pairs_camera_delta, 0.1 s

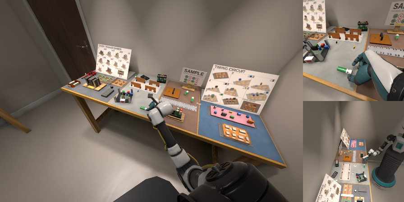R -19 46 737, -61 40 68, 37 -61 70, 19, tips 15 23 124, 15 70 125, 6 43 74, -10 41 66, -21 39 59. Base. Head -30 38. Camera 567, 4 -74 -67

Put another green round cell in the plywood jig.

position x=-8 y=+11 z=+13 rotation rx=+0.1 ry=+0.2 rz=+0.1 grip=+1 thumb thumb_x=+0 thumb_y=+0 thumb_z=+0 index index_x=-1 index_y=+0 index_z=+0 middle middle_x=+0 middle_y=+0 middle_z=+0 ring ring_x=+0 ring_y=+0 ring_z=+0 little little_x=+0 little_y=+0 little_z=+0 | base forward=+0 left=+0 turn_left=+0.0 | head pan=+0.1 tilt=+0.0
